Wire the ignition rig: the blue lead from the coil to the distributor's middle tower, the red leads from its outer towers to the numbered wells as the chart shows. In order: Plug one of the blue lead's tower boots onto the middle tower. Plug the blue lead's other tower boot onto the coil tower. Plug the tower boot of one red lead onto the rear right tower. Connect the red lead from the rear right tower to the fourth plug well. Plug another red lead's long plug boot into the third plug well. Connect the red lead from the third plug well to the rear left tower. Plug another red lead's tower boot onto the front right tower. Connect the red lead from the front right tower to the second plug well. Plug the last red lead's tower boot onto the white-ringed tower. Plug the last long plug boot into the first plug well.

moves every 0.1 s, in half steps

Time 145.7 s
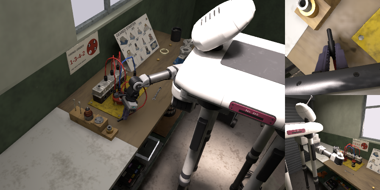C544 R484778489473593475460513591014e585719535

R456418536519494479500
R449424541523492475500
R445434543525492471500
R444448545525492471500
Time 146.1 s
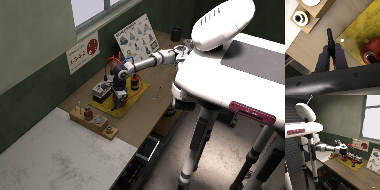C544 R473761498494599491457505590014e562701541

R443458546525492471500
R444468548524492470500e388450487
R444476548525492469500
R444482548525492469500
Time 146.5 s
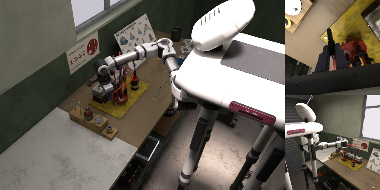C544 R461755508516598509452500588014e538690539

R444484548524490470500
R446488549524490470500e396454454
R445488551524492470500e397460446
R443486549522492469500e398470439
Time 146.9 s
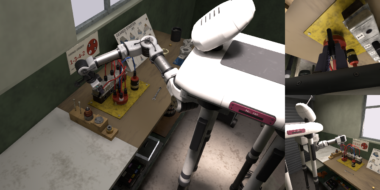C544 R450752518536590525446498584014e516681530

R444488548520492468500e400482433
R447486547523492467500e403488426
R451484548523492467500e408500422
R461484553522492469500e419518431
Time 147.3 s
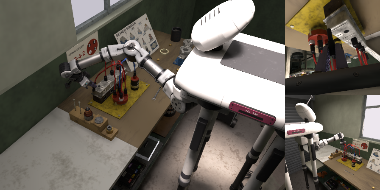C544 R439748527554574540442498581014e496679515

R471488559519492469500e436532442
R494498562517494472500
R518508561512494482500
R535514553506496489500
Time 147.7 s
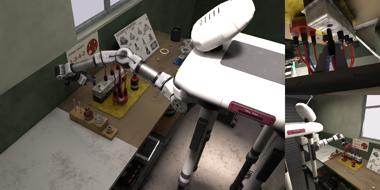C544 R438749539563560549438500579014e487685507

R538514543
R526512526
R513506510500500500500
hold
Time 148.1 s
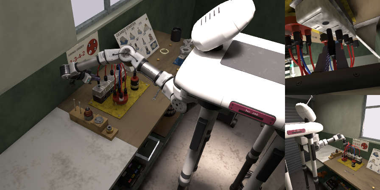C544 R443750544564559550438501579015e491685511

hold
hold
R503508500
R504516495499500502500
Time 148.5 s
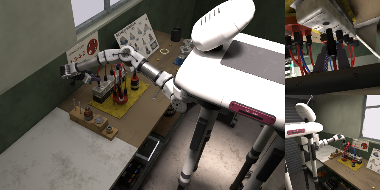C544 R443751543564559550438500579019e491685511

R502520497
R501518498
R500518500
R500516500
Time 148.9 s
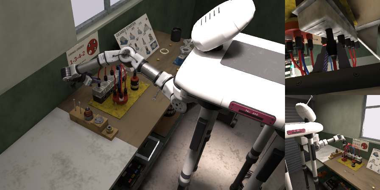C544 R444754543563560549438500579020e491686512

R500518500
R502522501499500502500
R502520501502500501500
R502518501
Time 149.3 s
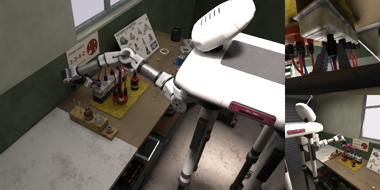C544 R443758543563560550438499579020e490688512

R500520500501498498500
R499522502501500496500
R500526503497500498500
R502528504494500501500
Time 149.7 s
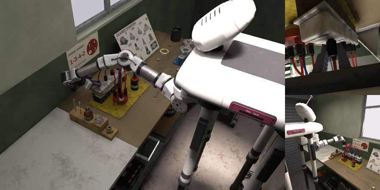C544 R443760543564559549439501579020e489691510

R503526505495498503500
R505524504498498506500
R505522504501500506500
R503522502503500502500
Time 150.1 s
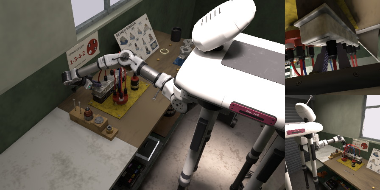C544 R443761543563560550438500579020e489691511

R503522502503500500500
R503522502500500497500
R502522504497500498500
R503522505496500499500
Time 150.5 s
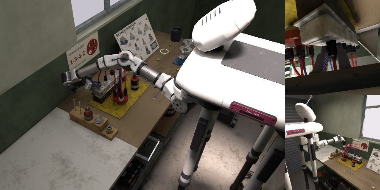C544 R443761543564559550438500579020e489692510

R502512504496500502500
R503502502498500503500
R503498502
R502496501
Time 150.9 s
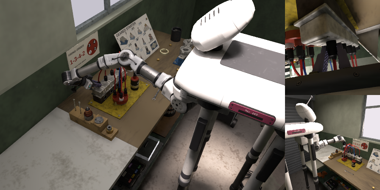C544 R443761543563560549438501579020e490691511

hold
hold
R502496501500500500510
hold
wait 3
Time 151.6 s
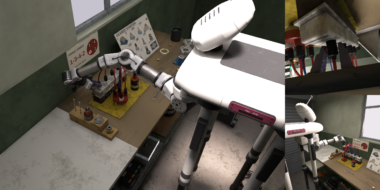C544 R444761543563560549438500579031e490690511

hold
R494494495
R482484488
R470474476502500501540
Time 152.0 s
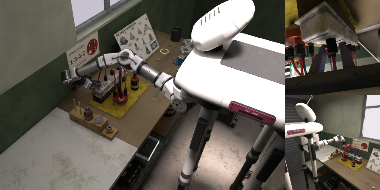C544 R442759542563560549438500579030e489690510

R466472465
R463476453
R460484438
R462494426
